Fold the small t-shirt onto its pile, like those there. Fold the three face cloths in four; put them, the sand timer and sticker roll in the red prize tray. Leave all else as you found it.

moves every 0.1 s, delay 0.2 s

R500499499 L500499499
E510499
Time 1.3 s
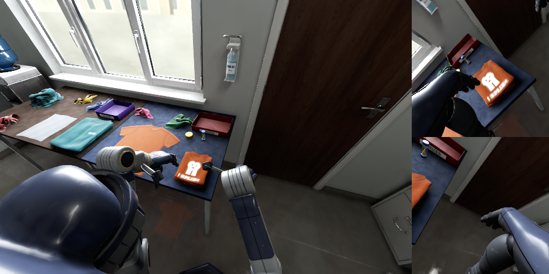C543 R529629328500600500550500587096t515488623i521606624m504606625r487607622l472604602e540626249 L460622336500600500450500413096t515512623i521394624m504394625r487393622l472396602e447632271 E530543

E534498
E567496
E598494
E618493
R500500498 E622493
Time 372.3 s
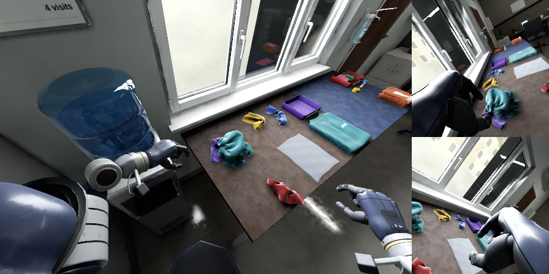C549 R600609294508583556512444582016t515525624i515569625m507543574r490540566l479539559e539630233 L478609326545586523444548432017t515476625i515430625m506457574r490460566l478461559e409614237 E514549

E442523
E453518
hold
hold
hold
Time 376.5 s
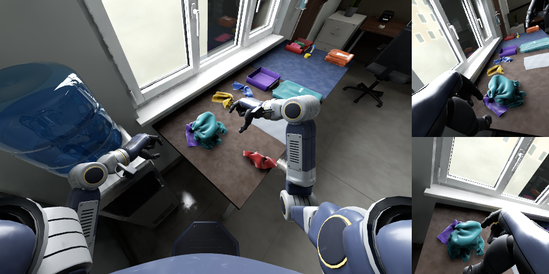C554 R529605354466594507465480591054t515500625i515594625m507543574r490540566l479539559e571622279 L453624331540587528483537409017t515476625i515430625m506457574r490460566l478461559e424622223 E500554

L515537526488492497500e534513530
L520534527489493498500e534510533
L525530528489494500500
L527524530490495501500
L528517531491496502500e531499540
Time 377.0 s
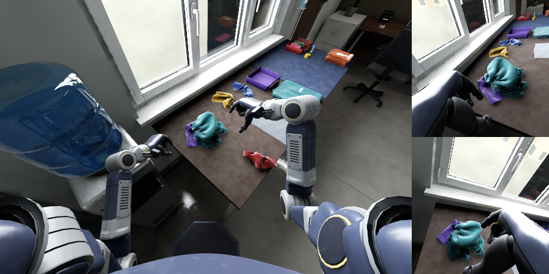C554 R529605354466594507465480591054t515500625i515594625m507543574r490540566l479539559e571622279 L459645345544589516500517402017t515476625i515430625m506457574r490460566l478461559e442629238 E500554

L528511532492497504500e528496540
L524505533494497505500e525493540
L522499532495497506500e523490539
L517494532497497508500e520488537
L511489531498496510500e517486535
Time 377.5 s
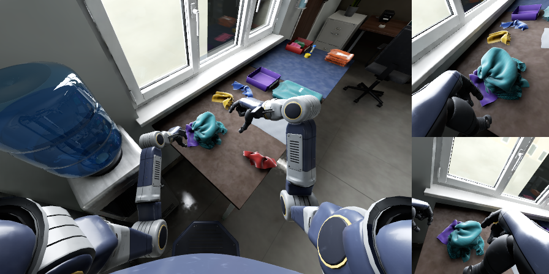C554 R529605354466594507465480591054t515500625i515594625m507543574r490540566l479539559e571622278 L474654362539592503506501400017t515476625i515430625m506457574r490460566l478461559e458629260 E500554

L505486530499496510500e514486533
L501484528500495510500e511486530
L498483525501495510500e508486525
L495483521502496509500
L495485516502496508500
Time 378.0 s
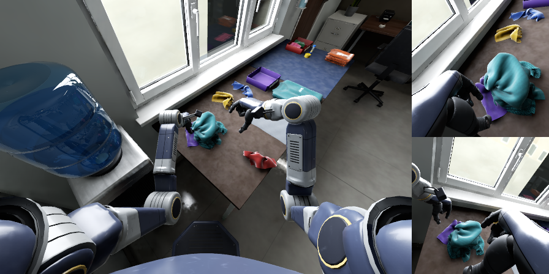C554 R529605353466594507465480591054t515500625i515594625m507543574r490540566l479539559e571622278 L478649380523597501514498401017t515476625i515430625m506457574r490460566l478461559e467621278 E500554

L495488511502497506500
L496491507502498504500
hold
hold
hold
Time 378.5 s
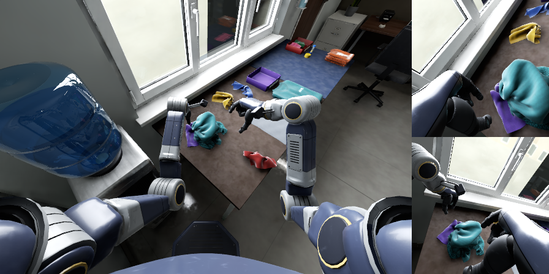C554 R529605353466594507465480591054t515500625i515594625m507543574r490540566l479539559e571622278 L476642389509599505520503402017t515476625i515430625m506457574r490460566l478461559e469616286 E500554

hold
hold
R500503499e501503501 L500503499e499503502
R500510499e501510501 L499510499e499510502
R499516499e501517501 L499517499e499517502
R499521499e500521500 L499521499e499520501
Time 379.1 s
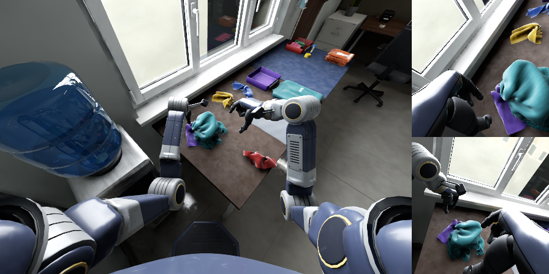C554 R529606353466594507465480591054t515500625i515594625m507543574r490540566l479539559e571621278 L476642389509599505520503402017t515476625i515430625m506457574r490460566l478461559e469616286 E500554

R499526499e498523497 L500526499e499521500
R500524499e499522498 L500524499e500520501
R500520498e500520501 L499520499e500519502
R499520498e500520501 L499519499e500519502
R499520499e500520501 L500520499e500520501
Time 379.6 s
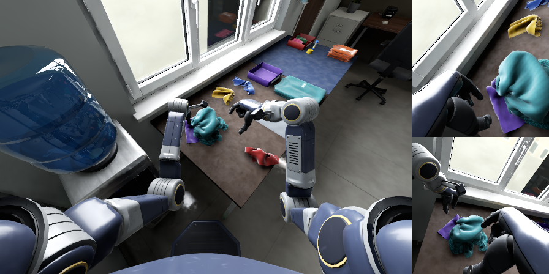C554 R529607353466594507465480591054t515500625i515594625m507543574r490540566l479539559e570621277 L476643389509599505520503402017t515476625i515430625m506457574r490460566l478461559e468616286 E500554

R499519499e500520502 L500520498e500520501
R499518499e501519502 L499518499e500519502
R499519499e501519501 L499518499e500519502
R500519499e500519501 L500519499e501519502
R500519499e500520501 L500520499e501519501
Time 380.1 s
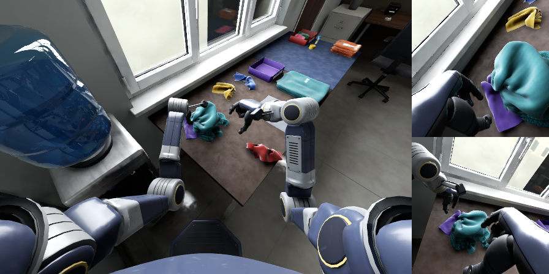C554 R529607353466594507465480591054t515500625i515594625m507543574r490540566l479539559e570621277 L476643389509599505520503402017t515476625i515430625m506457574r490460566l478461559e468616286 E500554

R499518499e500519502 L499518499e500519502
R499514499e502518505 L499514499e501518503
R500508499e503512505 L499508499e501513503
L500502499
hold
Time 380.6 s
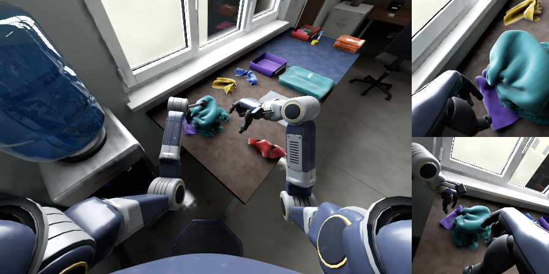C554 R529605353466594507465480591054t515500625i515594625m507543574r490540566l479539559e571621278 L476642389509599505521503402017t515476625i515430625m506457574r490460566l478461559e469615286 E500554

R499500498
hold
hold
L499502500t500509500i499492501
L498505501t500510500i499491501
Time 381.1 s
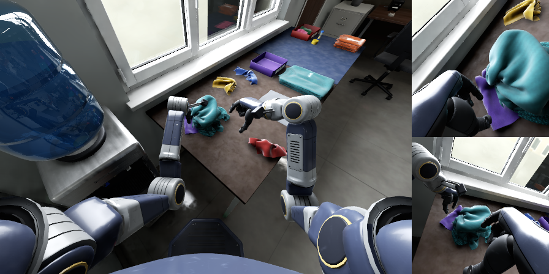C554 R529605353466594507465480591054t515500625i515594625m507543574r490540566l479539559e571622278 L476641389509599505520503402017t515476625i515430625m506457574r490460566l478461559e469616286 E500554

L496508502i500492500
L495511503
L495514505
L495517506
L496518505
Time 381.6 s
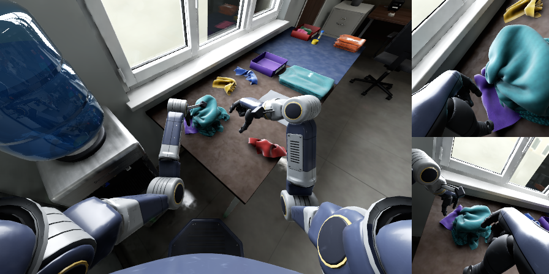C554 R529605353466594507465480591054t515500625i515594625m507543574r490540566l479539559e571622278 L474646391509599505520503402031t515485625i515421625m506457574r490460566l478461559e468616287 E500554

L497518504
L497518503
L497518502
L497516501
L498513501
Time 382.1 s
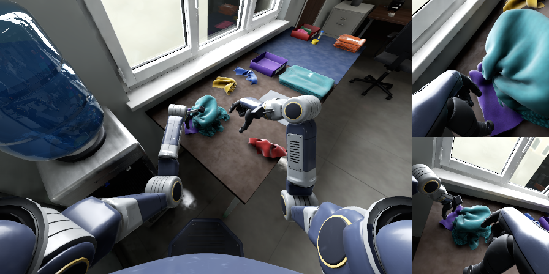C554 R529605353466594507465480591054t515500625i515594625m507543574r490540566l479539559e571622278 L473656394509599505520503402032t515486625i515421625m506457574r490460566l478461559e466616287 E500554

L499510501
L499507500
hold
hold
hold
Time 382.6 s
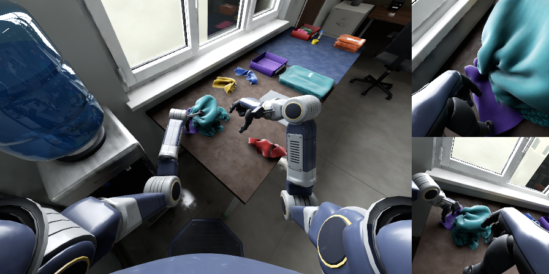C554 R529605353466594507465480591054t515500625i515594625m507543574r490540566l479539559e571622278 L472662394509599505520503402032t515486625i515421625m506457574r490460566l478461559e465617288 E500554

L500501499
L500503499
L500506499
L500508499
L499506499
L499503499
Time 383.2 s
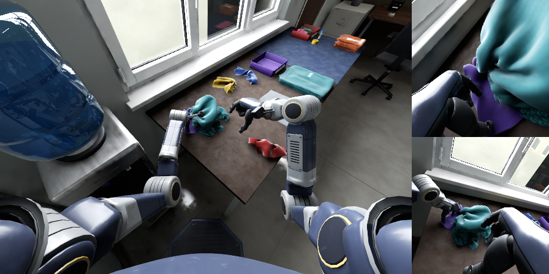C554 R529605353466594507465480591054t515500625i515594625m507543574r490540566l479539559e571622278 L472664394509599505520503402032t515486625i515421625m506457574r490460566l478461559e465617288 E500554

L500502499
hold
hold
L499502499499499500500t501494500i500505500
hold
L500502499t500494500i500505500
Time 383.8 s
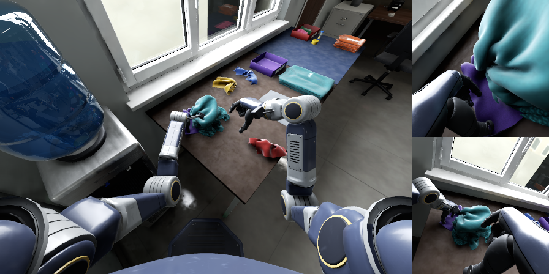C554 R529605353466594507465480591054t515500625i515594625m507543574r490540566l479539559e571622278 L472666395509599505520503402032t515486625i515421625m506457574r490460566l478461559e465617288 E500554

Lt500495500i500505500
Lt500495500i500505500
hold
Lt500495500i500505500
L499502499t500495500i500505500
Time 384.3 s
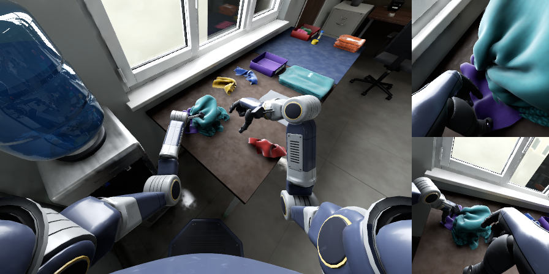C554 R529605354466594507465480591054t515500625i515594625m507543574r490540566l479539559e571622278 L472666395509600504521502402023t515481625i515428625m506457574r490460566l478461559e465616289 E500554

Lt500494500i500505500
Lt500494500i500505500
Lt500494499i500505500
Lt500493499i500505500
Li500506500
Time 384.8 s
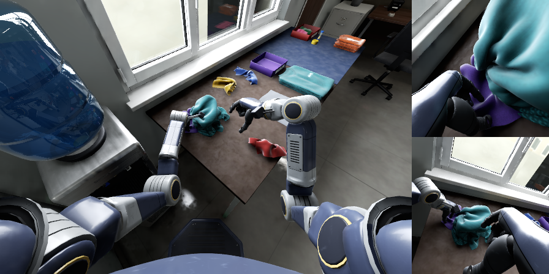C554 R529605354466594507465480591054t515500625i515594625m507543574r490540566l479539559e571622279 L472666395509600504521502402015t515475625i515434626m506457574r490460566l478461559e465616289 E500554

Li500506500
Lt500496500i501506500
Li501507500
Lt500496500i501507499
Lt500495500i501508499
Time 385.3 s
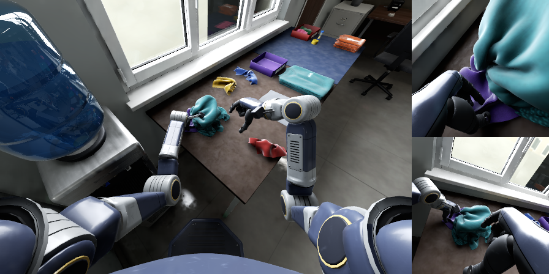C554 R529605353466594507465480591054t515500625i515594625m507543574r490540566l479539559e571622278 L472666395509600504521502402006t516470624i516441626m506457574r490460566l478461559e465616289 E500554

Lt499494500i501508498
Lt500497499i501504499
Lt502480493i504520492m500500499r500500498l501500499
Lt504464484i507535481m500500497r500500497l501499497
Lt507455476i510543471
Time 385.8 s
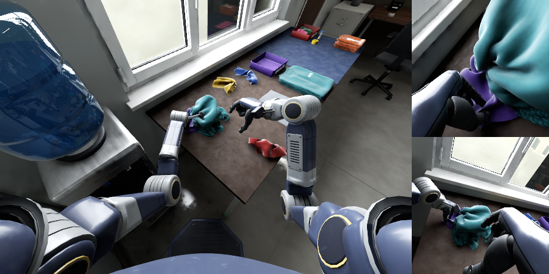C554 R529605353466594507465480591054t515500625i515594625m507543574r490540566l479539559e571622278 L472666395509599504521502402002t514469625i516446626m506457574r490460566l478461559e465616289 E500554

Lm500500497r500500497
Lt507457476m500500497r500500497l500500498
Li510542471m500500497l500500498
Lm500500497r500500497l500500498
Lm500500497r500499497l501499498
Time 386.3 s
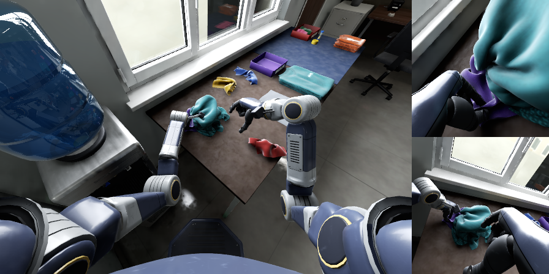C554 R529605353466594507465480591054t515500625i515594625m507543574r490540566l479539559e571622278 L472666395509599504521502402000t514465624i517448626m506456570r490460562l479460556e465616289 E500554

Lt507458476i510543470m500500497l500499498
Lm500500497r500499497l500499498
Lm500500497l500499498
Lm500499498r500499498
L498500497m500499498l500499499
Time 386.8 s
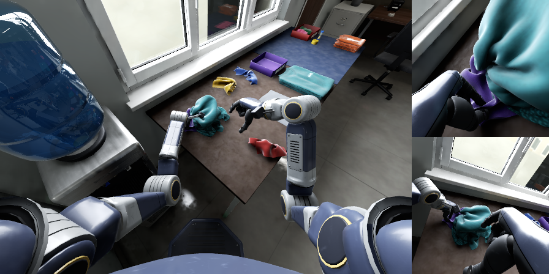C554 R529605353466594507465480591054t515500625i515594625m507543574r490540566l479539559e571622278 L472666395509599504521502402000t514464624i517448626m507456565r490459558l478459552e465616289 E500554

L497498495m500499499r500499499
L495497492501501499500r500499499
L494495490
L492493487
L491492486501500499500
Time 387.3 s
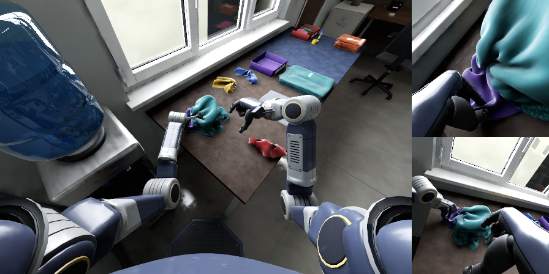C554 R529605353466594507465480591054t515500625i515594625m507543574r490540566l479539559e571622278 L470665392510599505521503402000t514464624i517448626m507455563r490458556l478458551e465618286 E500554

L490493485501501497500
L490494485500501496500
L490495484500500496500
L491495484501500496500
L493496486501500497500
